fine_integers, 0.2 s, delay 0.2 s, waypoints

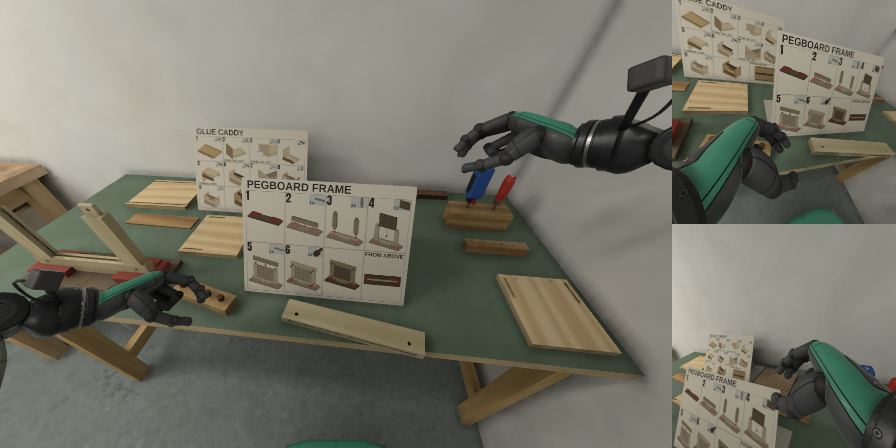R 489 -229 374, 24 73 -64, 96 -7 29, 28, tips 15 25 124, 24 68 126, 6 69 125, -10 40 66, -21 39 60. L 336 275 140, -10 -74 -66, -99 5 9, 36, tips 15 -21 124, 24 -72 125, 6 -72 125, -10 -40 66, -21 -39 59. Base. Head 0 39. Camera 103 -1 557, 75 0 -66, 0 -100 0
48944,-22903,37431,-17617,-18672,-10861,2780,1480,2542,12408,2387,6782,12553,626,6861,12507,-985,4038,6628,-2123,3916,5957,33614,27508,13984,16777,-16987,6613,3638,1530,-2089,12387,2375,-7232,12531,644,-7221,12512,-987,-4029,6608,-2103,-3926,5946,0,0,0,20,6801

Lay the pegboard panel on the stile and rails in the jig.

48929,-22890,37456,-17635,-18730,-10785,2781,1528,2425,12434,2343,6865,12497,623,6821,12514,-991,3959,6646,-2111,3916,5937,33586,27574,13971,16768,-16987,6614,3599,1505,-2123,12356,2373,-7235,12529,639,-7158,12486,-996,-4079,6524,-2120,-3897,5954,5374,-3046,1964,31,6799
